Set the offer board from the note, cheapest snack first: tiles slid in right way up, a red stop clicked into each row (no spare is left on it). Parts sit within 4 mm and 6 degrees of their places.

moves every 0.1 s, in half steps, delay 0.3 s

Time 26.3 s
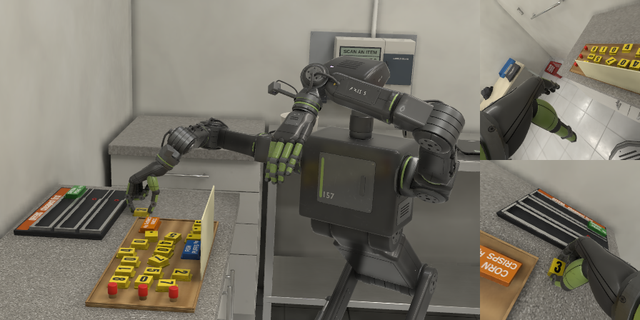C516 R435664698500598479400501506019t516523624i515572625m507543574r490540566l478539559e478628781 L528608616500600500554500584096t515512623i521394624m504394625r487393622l472396602e609578606

R498468500m500500497r500500497
R491464508t502516496m500500497r500500497l501501498
R479466520500500498500t501516496m500500497l501501498
R456474538499500496500m500500497r500500497l500500498
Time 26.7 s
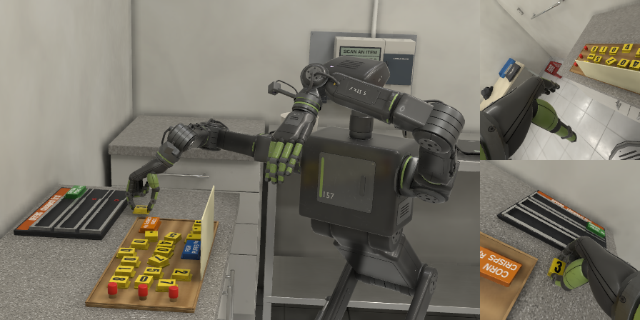C516 R435662699500598479400501506017t515525624i515571625m507543572r490540564l478539557e478629781 L528608616500600500554500584096t515512623i521394624m504394625r487393622l472396602e609578606

R437482556499500496500m500500497r500500497l500500498
R424490566499502494500
R419496571499502494500m500500497r500501498l500501498e505506503
R417498573501502494500e500506500
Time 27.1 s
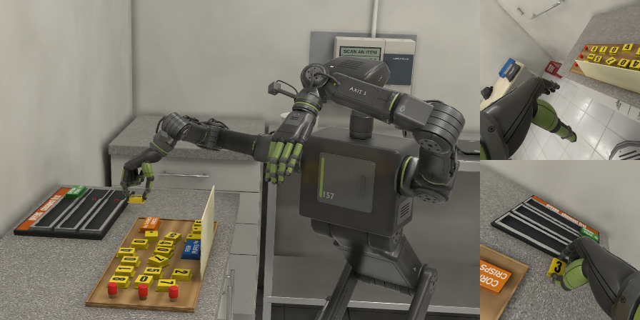C516 R429655703501598479400503506017t515525624i516571625m507543568r490540560l479540554e479629781 L528609616500600500554500584096t515512623i521394624m504394625r487393622l472396602e609578606

R415498574501500496500e493498493
R415498574499500496500m500501499r499501499l500501499e485498484
R415498574499502494500
R419500571501502496500
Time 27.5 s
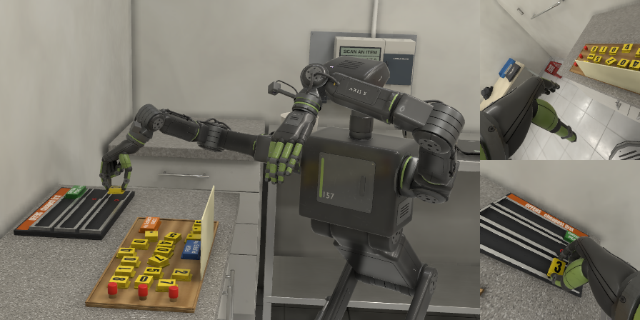C516 R413654717506597478401507507017t515525624i516571625m507543565r490540558l479541552e480630783 L528609616500600500554500584096t515512623i521394624m504394625r487393622l472396602e609579606

R426504564501502496500t502516496m500501499r500501499
R442506551
R459506535500500500500
R479506518
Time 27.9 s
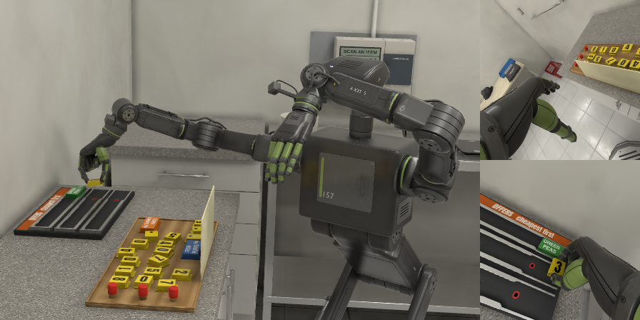C516 R394654733511597478401513508017t515525624i516571625m507544563r490541557l478542551e475628778 L528608616500600500554500584096t515512623i521394624m504394625r487393622l472396602e610578606

R493506505502502500500
R500504500
R502502500
hold
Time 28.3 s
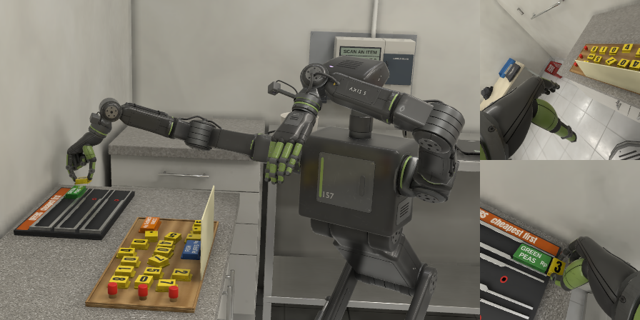C516 R382656744513597478401515508018t516525624i516571625m507545563r490542556l478542551e471626772 L528609616500600500554500584096t515512623i521394624m504394625r487393622l472396602e610578606

hold
hold
R502500498498500502500
R503504493
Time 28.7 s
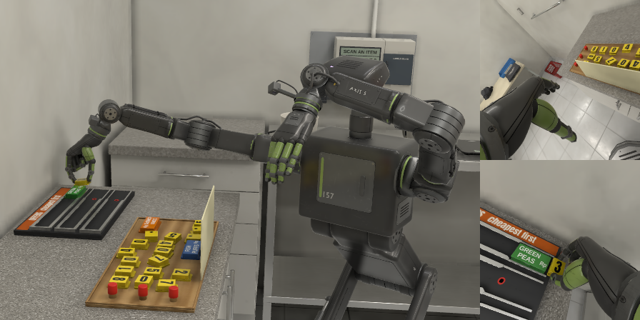C516 R381657744513597478402515509018t516525624i516571625m507545562r490542556l478542551e471626772 L528609616500600500554500584096t515512623i521394624m504394625r487393622l472396602e610578606

R503504481
R501502469
R498502466
R498502468
R496500476
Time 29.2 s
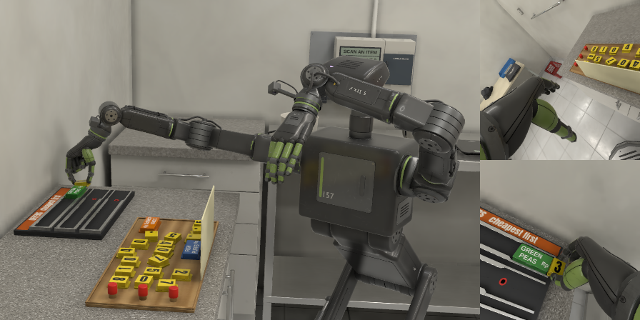C516 R381658742512597477401514509018t516525624i516571625m507545562r490542556l478542551e471626772 L528608616500600500554500584096t515512623i521394624m504394625r487393622l472396602e610578606

R495498485499500504500
R501500484501500516500
R506502477502500526500
R506500466501500520500
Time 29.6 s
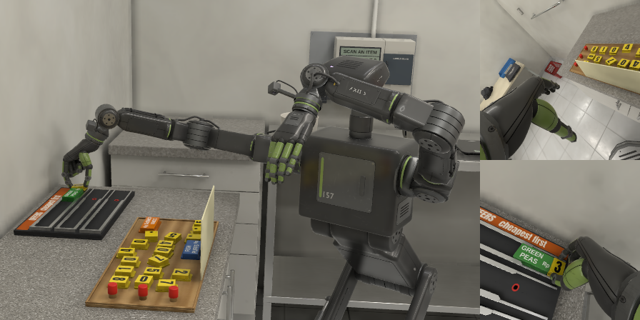C516 R380659736512597478401514509018t516525624i516571625m507545562r490542556l478542551e469626770 L528609616500600500554500584096t515512623i521394624m504394625r487393622l472396602e610578606

R503498461499500508500t501513497i501489498r500501500
R503498469t500504499i500496499
R503496481t500499500i500501500r500499500
R503496493t500496500i500503500r500499500
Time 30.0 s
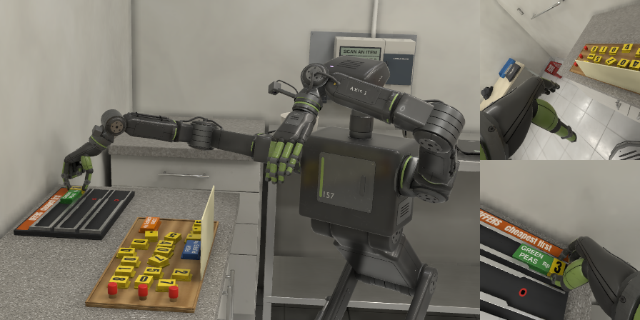C516 R381660731499598478400501509018t516524624i516570625m507545562r490542556l478542551e472627774 L528608616500600500554500584096t515512623i521394624m504394625r487393622l472396602e610578606

Rt500496500i500503500
hold
Rt500497500m500499504r500499502l500499501
R502496500i500501500m500498507r500499506l501498505
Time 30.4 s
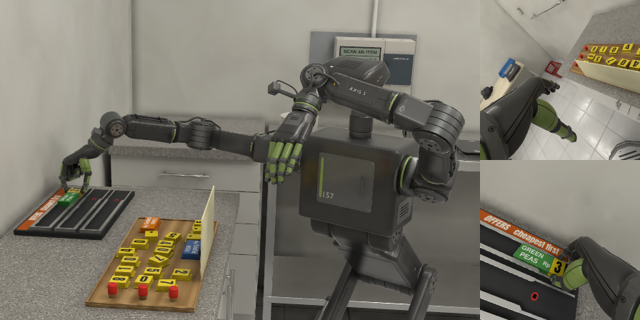C516 R381660726499598478400501509021t515522624i515572625m507545562r490542556l478542551e471627773 L528609616500600500554500584096t515512623i521394624m504394625r487393622l472396602e610578606

R502492500i500501500m500499508l500499503
R502486500500498500500i500501500m500500506l501498503
R507478495502492500500m500500505r500500502l501498503
R516476489502484502500r500500502
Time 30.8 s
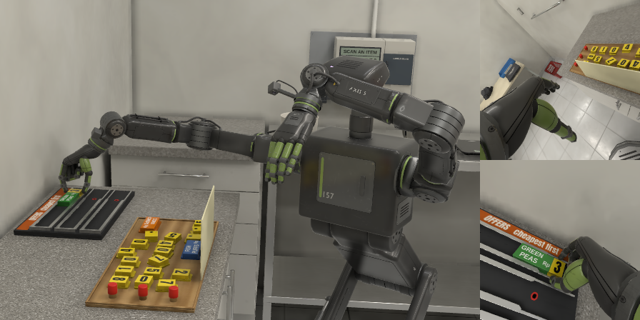C516 R381660726499598478400501509025t515519624i515574625m507544566r490540559l478541553e471627773 L528609616500600500554500584096t515512623i521394624m504394625r487393622l472396602e610578606

R534478476506468501500i500501500r500500502l500500502
R554482462510448500500r500500502
R571488451513430504500r500500502l500500501
R581494443513420506500l500500501
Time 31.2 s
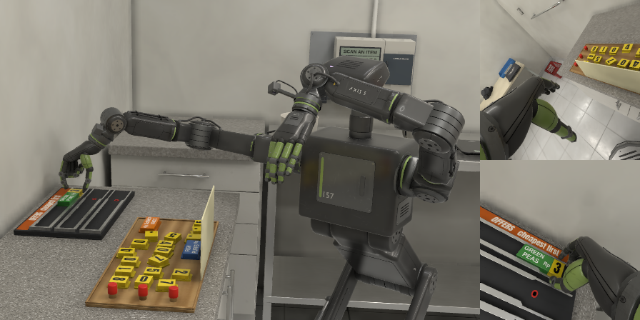C516 R382656725500598479400500502026t515518624i515575625m507543574r490540563l479538557e471626773 L528609616500600500554500584096t515512623i521394624m504394625r487393622l472396602e610578606

R587498440514416508500e510508508
R589498440514414510500l500501501e505508503
R591498440512412510500e502504500
R591498440508412513500e499502496
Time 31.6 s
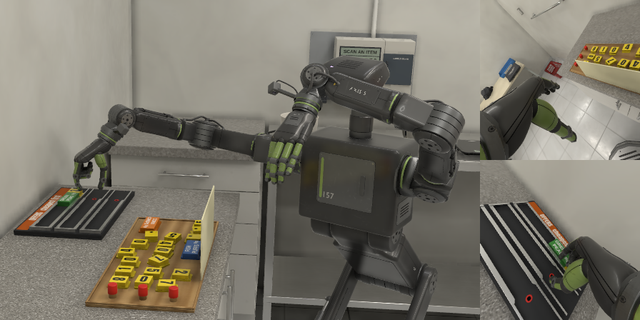C516 R396654715505599490411500455026t515518624i515576625m507543574r490540566l479538559e474627776 L528609616500600500554500584096t515512623i521394624m504394625r487393622l472396602e610578606

R591498440504412513500
R593498441504412513500
R594500443503412516500
R592498445499412516500
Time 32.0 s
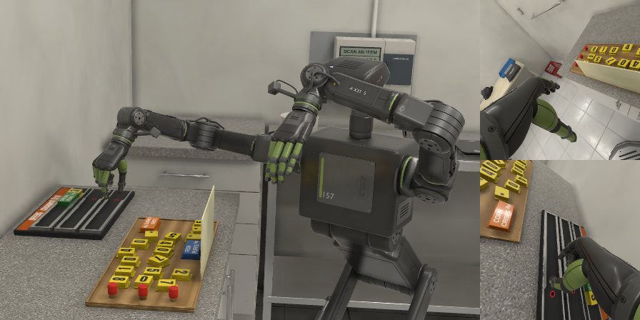C516 R413654704501600500450501413026t515518624i515576625m507543574r490540566l479539560e474628776 L528608616500600500554500584096t515512623i521394624m504394625r487393622l472396602e610579606

R590498446494414513500
R588500446492414514500
R588500446492412512500
R586500446490412510500
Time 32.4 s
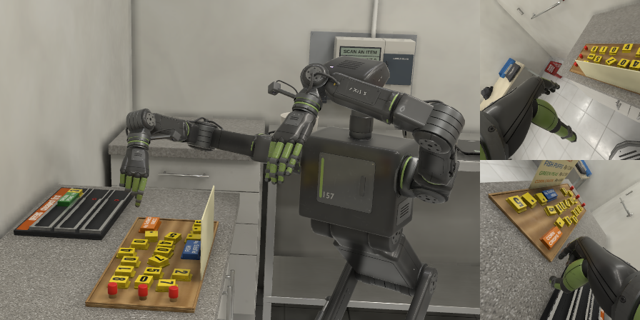C516 R435655690487599498523501403026t515518624i515576625m507543574r490540566l479539560e472627774 L528609616500600500554500584096t515512623i521394624m504394625r487393622l472396602e610579606

R584500447487412508500
R583500449487414506500
R579500450485418505500e473484436
R573504453484424503500e476482433
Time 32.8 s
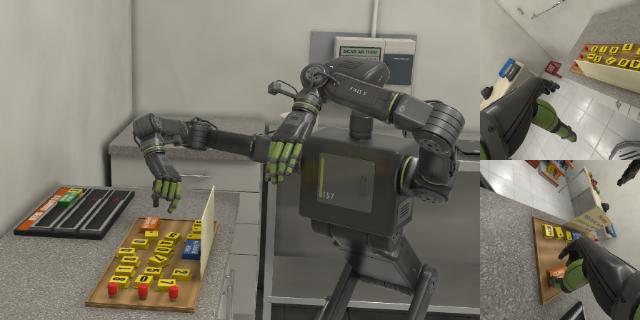C516 R452655680484597483573500432026t515518624i515576625m507543574r490540566l479539560e467625766 L528609616500600500554500584096t515512623i521394624m504394625r487393622l472396602e610579606

R559506463488440500500
R540508475492458499500
R522506486496476499500
R509506494498490500500
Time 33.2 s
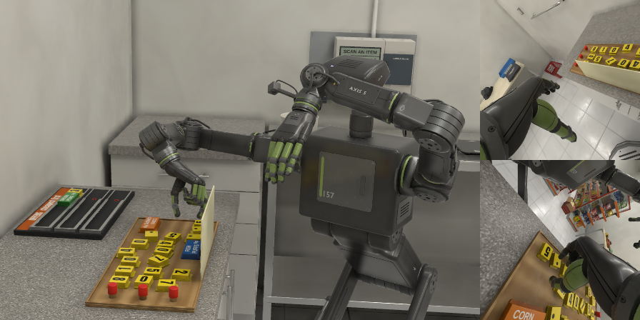C516 R472655666499593464600500496026t515518624i515576625m507543574r490540566l479539560e461622752 L528609616500600500554500584096t515512623i521394624m504394625r487393622l472396602e609578606

R504504499
hold
R502500502
hold
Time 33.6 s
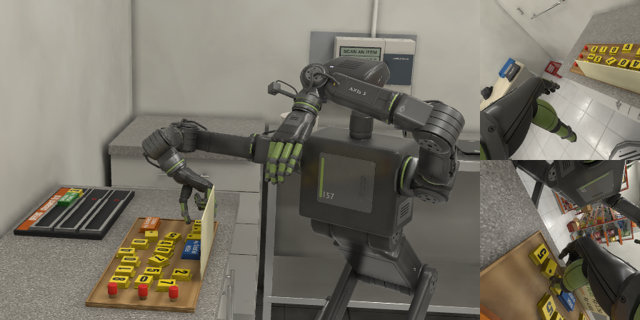C516 R478657663507592461598500518027t515518624i515576625m507543574r490540566l479539560e459622746 L528609616500600500554500584096t515512623i521394624m504394625r487393622l472396602e609578606

hold
hold
R502508500502502500500
R502518500
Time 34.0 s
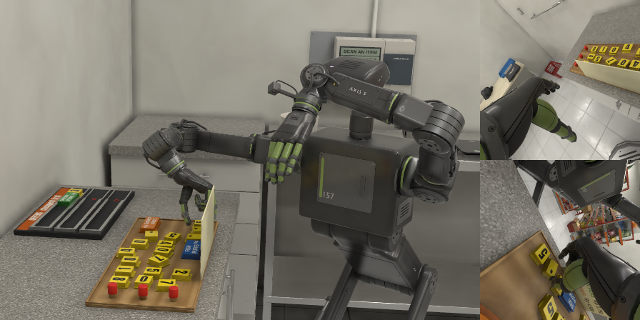C516 R478658663507592461598500518027t515518624i515576625m507543574r490540566l479539560e459622746 L528609616500600500554500584096t515512623i521394624m504394625r487393622l472396602e609578606

R502518500
R502512502t500505500i500496500
R502506502
Ri500496500
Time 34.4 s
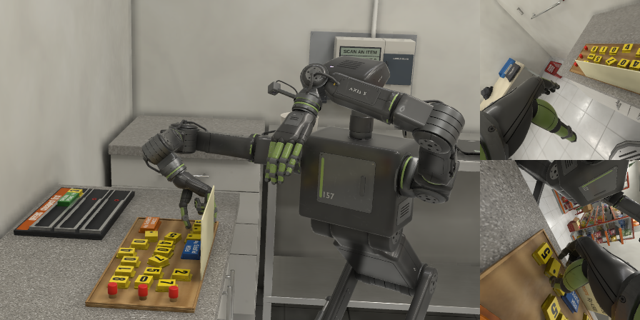C516 R478661663507592462599499517027t515518624i515576625m507543574r490540566l479539560e459622746 L528609616500600500554500584096t515512623i521394624m504394625r487393622l472396602e609578606

Rt500504500i500496500
hold
R504494499t500501500i500499500
R502488500t500507498i501492498m500500498r500500498l500500499
R502480502t501514497i502486497m500500497r500500497l501500497
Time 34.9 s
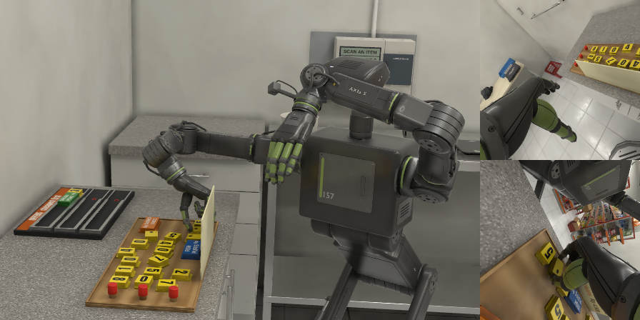C516 R478662663507592462599499517019t515523624i515572625m507543574r490540566l479539560e459623746 L528609616500600500554500584096t515512623i521394624m504394625r487393622l472396602e609578606

R501474504500502500500t501516496i502484496m500500497
R492470510500512500500t501517496i502484496m500500497r500500497l501501497
R479472518500524500500m500500497r500500497
R463478535500542502500m500500497r500500497l500500498
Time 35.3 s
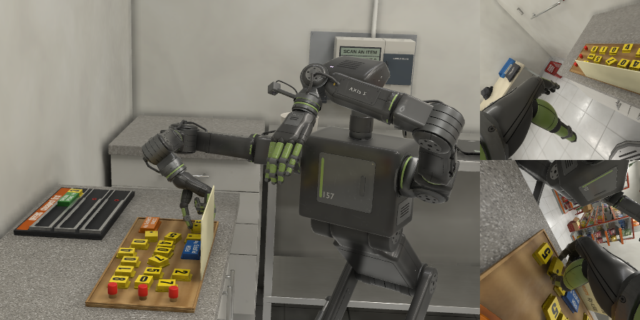C516 R478660663507592462599499517018t515524624i516570625m507543572r490540564l479539558e459623746 L528609616500600500554500584096t515512623i521394624m504394625r487393622l472396602e609578606

R447484548501562504500m500500497r500500497l500500498
R437490558501574504500
R431494561501580504500m500500497r500501497l500501498
R429496559501584504500
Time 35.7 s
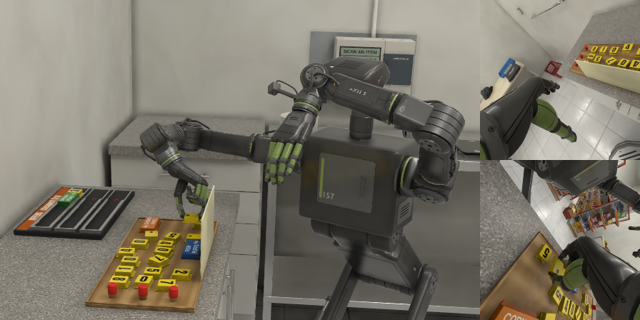C516 R470655668497592462600500491017t515524624i516570625m507543568r490540560l479540555e461623753 L528609616500600500554500584096t515512623i521394624m504394625r487393622l472396602e609578606

R427498557501584504500e548520565
R427498557503584504500t502516496m500501498r499501499l500501498e543522551
R425496558502584502500
R422496556502584502500
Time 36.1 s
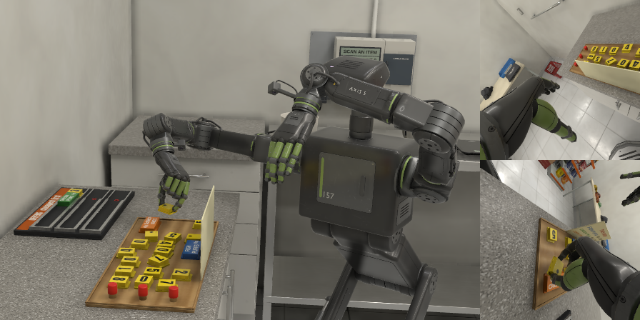C516 R456654680475592470581503441017t515524624i516570625m507543565r490541558l479541553e471627772 L528608616500600500554500584096t515512623i521394624m504394625r487393622l472396602e609578606

R422498556504584501500m500501499r500501499
R420498554504584501500
R418498555504584501500
R416498555504584499500e487496486
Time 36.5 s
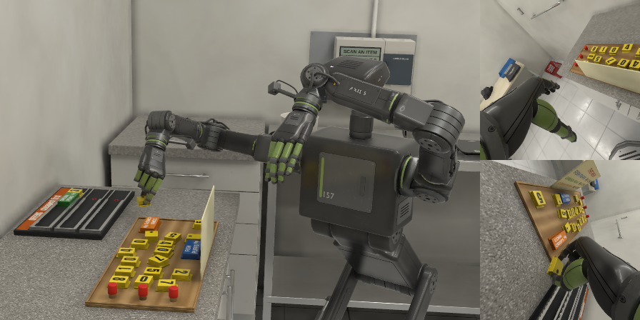C516 R435654695461592497521506403018t516524624i516570625m507544563r490542557l478542551e479630782 L528608616500600500554500584096t515512623i521394624m504394625r487393622l472396602e609578606

R414498555504584499500e477496475
R414498555504586499500e470492467
R413498558504586497500
R413498560504584497500
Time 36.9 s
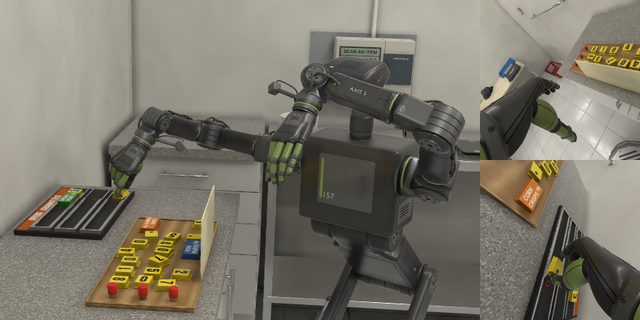C516 R419654707466592520466508406018t516524624i516570625m507545562r490542556l478542551e479628782 L528609616500600500554500584096t515512623i521394624m504394625r487393622l472396602e610579606

R413498560504584497500
R415500557504580497500
R422504554504574497500
R440506543504560497500
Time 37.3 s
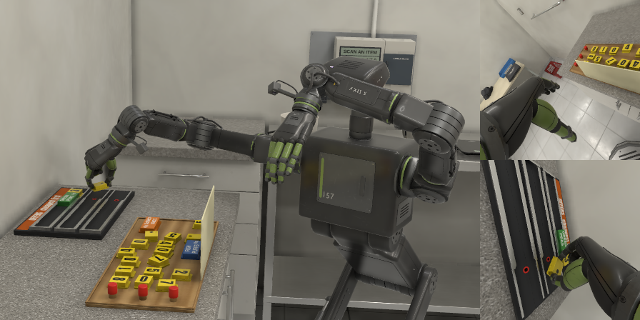C516 R400654721487592538417510446018t516524624i516570625m507545562r490542556l478542551e472626773 L528609616500600500554500584096t515512623i521394624m504394625r487393622l472396602e610579606

R460508529502542498500
R480508516502522500500
R495508505502508500500
hold
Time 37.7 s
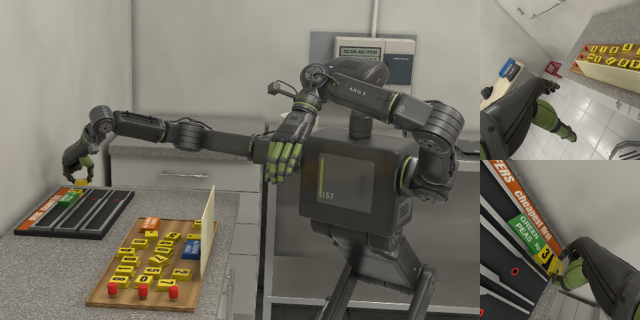C516 R382655734512591539401513502018t516524624i516570625m507545562r490542556l478542551e463624758 L528609616500600500554500584096t515512623i521394624m504394625r487393622l472396602e610579606

R502502500
hold
hold
R504498499
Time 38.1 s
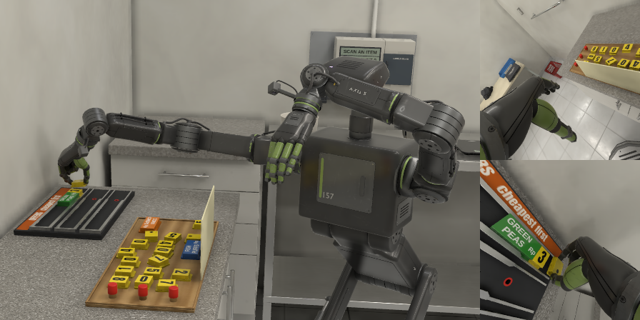C516 R380656736515591539401513509018t516524624i516570625m507545562r490542556l478542551e461624753 L528609616500600500554500584096t515512623i521394624m504394625r487393622l472396602e610579606

hold
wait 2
R504504499
R506510499
R506508499
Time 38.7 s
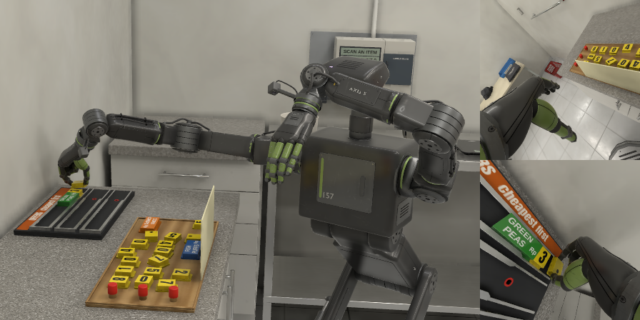C516 R380657736515591539401513508018t516524624i516570625m507545562r490542556l478542551e461624754 L528609616500600500554500584096t515512623i521394624m504394625r487393622l472396602e610579606

R504504497
R499500492
R494498489500500502500
R499500484501500516500
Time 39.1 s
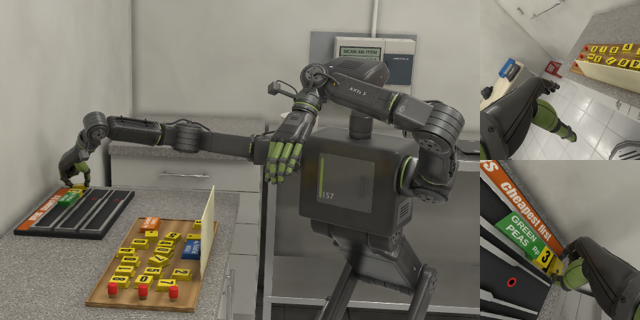C516 R381659735515591539401513508018t516524624i516570625m507545562r490542556l478542551e462625754 L528609616500600500554500584096t515512623i521394624m504394625r487393622l472396602e610579606

R508502476501500528500
R509502468501500520500
R504498463t502513497i501489498
R503498469t501504499i500496499
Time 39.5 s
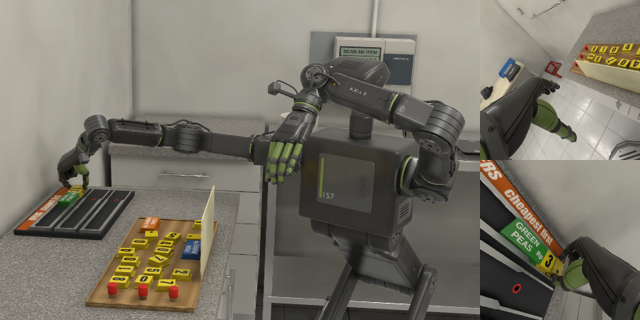C516 R380660732508591540400505509018t516524624i516569625m507545562r490542556l478542551e462625754 L528609616500600500554500584096t515512623i521394624m504394625r487393622l472396602e610579606

R503498483t500499500i500501500
R503498493t500496500i500502500
Rt501496500i501503500
hold
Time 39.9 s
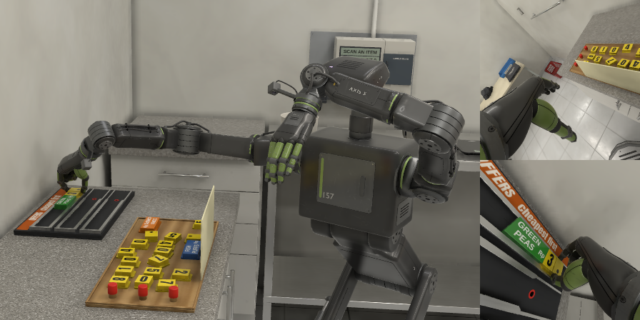C516 R380660726503592540400500508019t515524624i515571625m507545562r490542556l478542551e462626754 L528609616500600500554500584096t515512623i521394624m504394625r487393622l472396602e610579606

Rt500498500
hold
R502496500
R502492500i500502500
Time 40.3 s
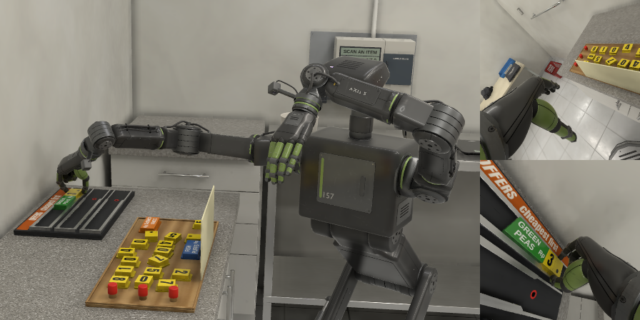C516 R381660725503592540400500508024t516520624i516573625m507545562r490542556l478542551e461626754 L528609616500600500554500584096t515512623i521394624m504394625r487393622l472396602e610579606

R504484497498498502500
R509478492498494502500t500499500i499500500m500499505r500498503l500499501
R519474480500486500500i499500500m500499506r500498506l501498505
R535478457498472500500m500500506r500499505l500499504
R550484437496458499500m500500506r500500503l500499503
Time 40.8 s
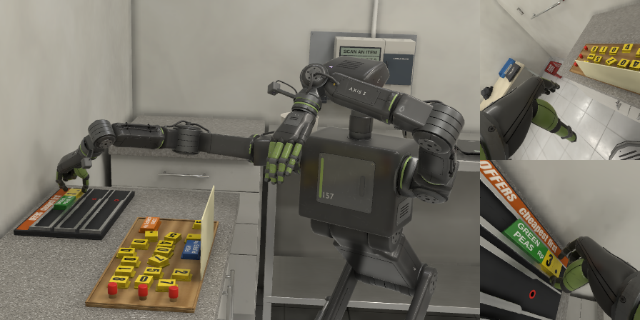C516 R381659724502592539400499507026t515519624i516575625m507545563r490542556l478542551e461625754 L528609616500600500554500584096t515512623i521394624m504394625r487393622l472396602e610579606

R563490418496446499500i500501500m500500505r500500502l501498503
R571494406496438499500m500499504r500500502l501498503
R575498404495436497500r500500502
R572498402493434497500r500500502
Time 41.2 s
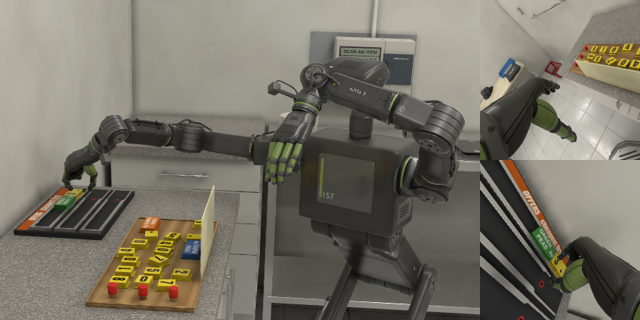C516 R389655713493593537402499482026t515518624i515575625m507544571r490541562l478540555e463625758 L528609616500600500554500584096t515512623i521394624m504394625r487393622l472396602e610579606

R572498402493434497500r500500502l500501501
R572498402495434495500r500500502
R572496400497434494500l500501501e493492483 Le496500501
R570496403497434494500l500500501
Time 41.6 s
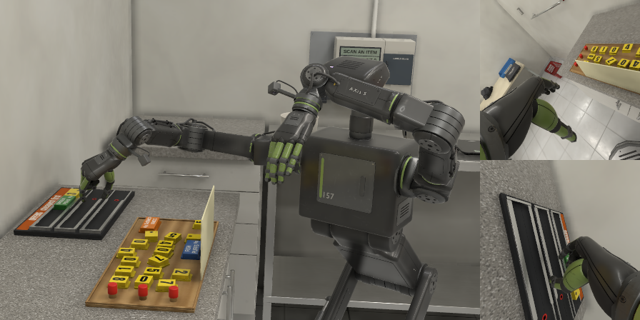C516 R402655694479594528418499442026t515518624i515576625m507543574r490540564l479538558e465626762 L528609616500600500554500584096t515512623i521394624m504394625r487393622l472396602e610579606

R570496403497434494500
R570498403497434494500
R568496403497434494500
R566496403499434494500
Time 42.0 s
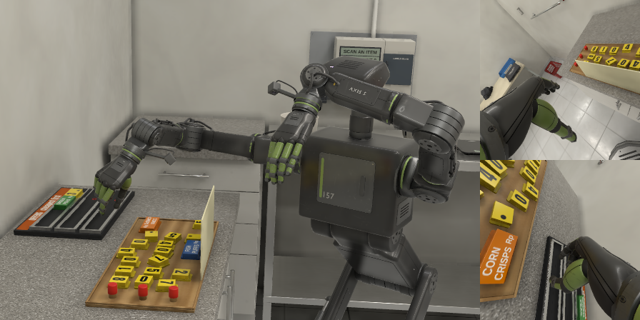C516 R419655670472595512462500407026t515518624i515576625m507543574r490540566l479539559e463624758 L528609616500600500554500584096t515512623i521394624m504394625r487393622l472396602e609579606

R566496403501434494500
R566498403501434494500
R566496403501434494500
R567498405501436496500e498496395
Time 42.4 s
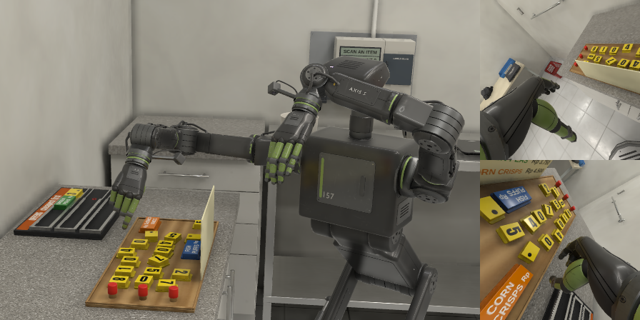C516 R434655648474597497512500401026t515518624i515576625m507543574r490540566l478539559e459624746 L528609616500600500554500584096t515512623i521394624m504394625r487393622l472396602e609579606

R564500410502438498500
R557500417502444498500
R544504436502456498500
R529506458500470500500
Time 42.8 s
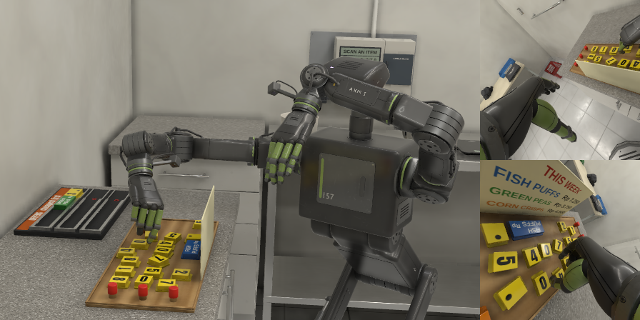C516 R449655626483598488558500418026t515518624i515576625m507543574r490540566l478539559e457624723 L528609616500600500554500584096t515512623i521394624m504394625r487393622l472396602e609579606

R517506481500484500500
R507504495
R502502500
R502502500
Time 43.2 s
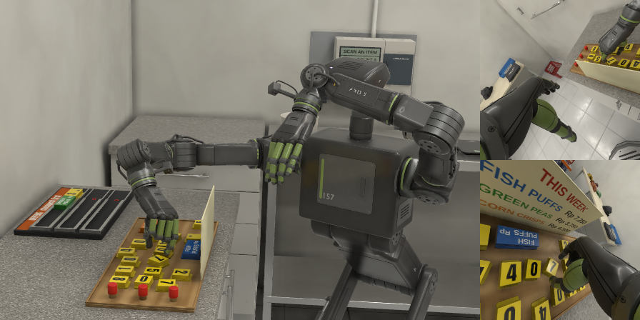C516 R458657613488598485579500439026t515518624i515576625m507543574r490540566l478539559e460624703 L528609616500600500554500584096t515512623i521394624m504394625r487393622l472396602e609579607

hold
hold
hold
R502508502500502500500
